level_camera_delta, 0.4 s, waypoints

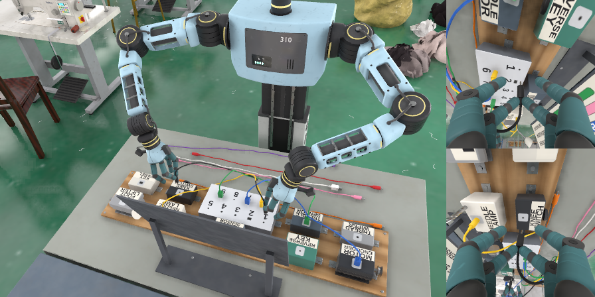R -256 942 832, 32 92 -22, 33 11 94, 43, tips 18 -29 130, 19 30 131, -19 5 128, -19 -12 131. L 85 925 663, -37 93 2, -9 -2 -100, 44, tips 19 30 131, 19 -30 131, -19 -9 129, -19 9 130. Base. Camera 1085, -5 70 71, 100 7 0

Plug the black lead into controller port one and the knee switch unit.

R499536501497500495501t500499500i500500500m500486492r500514493 L501538500501499507499i500500500m499511495r498489495 B500500500
